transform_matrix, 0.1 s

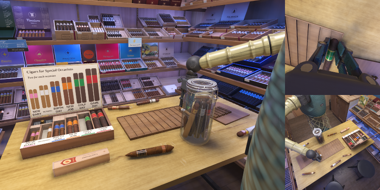R 679 -560 784, 3 11 -99, -30 -95 -12, 27. Base. Camera 156 228 1189, 70 -62 -36, -66 -76 1
matrix: 0.955 -0.296 0.032 0.679 -0.297 -0.948 0.114 -0.560 -0.003 -0.119 -0.993 0.784; gripper: 0.027
base: 0.000 0.000 0.000

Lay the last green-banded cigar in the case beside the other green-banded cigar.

matrix: 0.955 -0.295 0.033 0.680 -0.297 -0.948 0.115 -0.560 -0.003 -0.119 -0.993 0.784; gripper: 0.023
